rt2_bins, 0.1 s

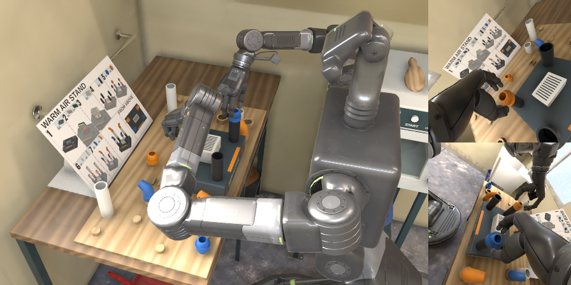R 357 -294 203, -1 0 -100, 25 97 0, 47, tips 14 16 124, 23 78 125, 5 78 125, -10 42 57, -22 41 51. L 464 -99 206, 0 0 -100, -93 38 0, 47, tips 14 -16 124, 24 -79 125, 6 -78 125, -10 -42 57, -22 -41 52. Base. Camera 90 770 1009, 23 -72 -65, -95 -31 0

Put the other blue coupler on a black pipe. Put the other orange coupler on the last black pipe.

0 132 130 132 128 128 126 122 128 128 128 128 127 128 128 127 128 128 127 128 128 128 128 124 134 134 128 128 125 122 128 128 128 128 128 128 128 129 128 128 128 129 128 128 128 128 128 128
